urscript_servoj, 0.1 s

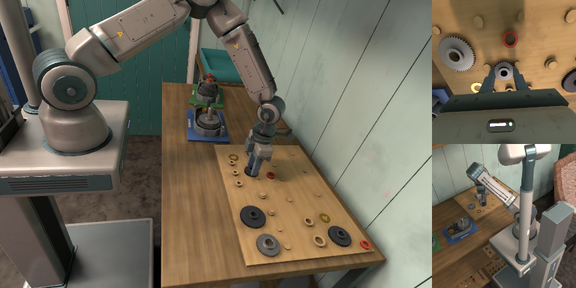R joints -24 54 -36 101 47 41 -35, 581 -22 813, 0 0 -100, -6 -100 0, 39. Torso joints 536. Base. Camera 262 -574 1341, 24 77 -59, 97 -19 15
servoj([-0.4128, 0.9481, -0.6325, 1.7583, 0.8161, 0.7209, -0.6069])
rq_move(164)
set_torso([0.536])
set_base([0.000, 0.000, 0.0000])

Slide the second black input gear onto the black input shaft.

servoj([-0.4127, 0.9471, -0.6319, 1.7611, 0.8166, 0.7191, -0.6083])
rq_move(254)
set_base([0.000, 0.000, -0.0004])
